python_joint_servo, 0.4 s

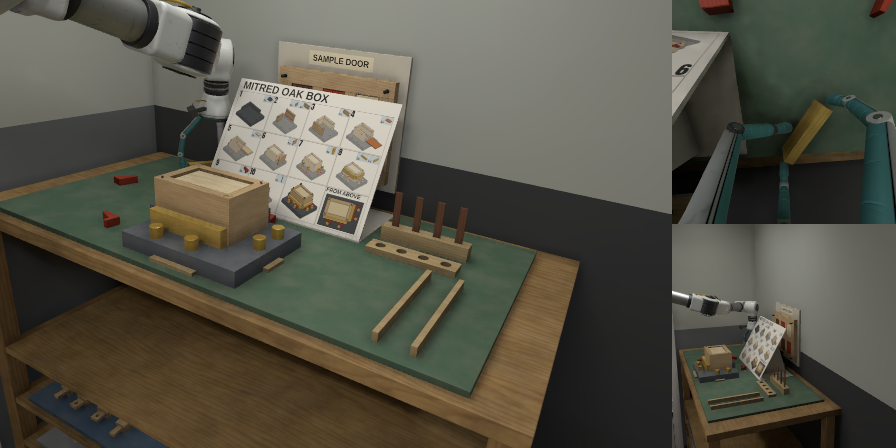R joints 63 47 -67 59 74 -77 -12, 675 -500 38, 10 4 -99, 93 35 11, 96, tips 0 8 193, 67 39 199, -67 39 200. Torso joints 471. Base. Camera -662 -537 456, 90 -20 -39, -19 -98 8
arm.servo_j([1.105, 0.822, -1.162, 1.026, 1.290, -1.346, -0.201])
arm.gripper.move(0.096)
arm.move_thumb(0.000, 0.008, 0.193)
arm.move_index(0.067, 0.039, 0.199)
arm.move_middle(-0.067, 0.039, 0.200)
torso.move(0.471)
base.move(0.000, 0.000, 0.000)

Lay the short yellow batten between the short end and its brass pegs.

arm.gripper.move(0.082)
arm.move_index(0.058, 0.034, 0.199)
arm.move_middle(-0.057, 0.033, 0.200)
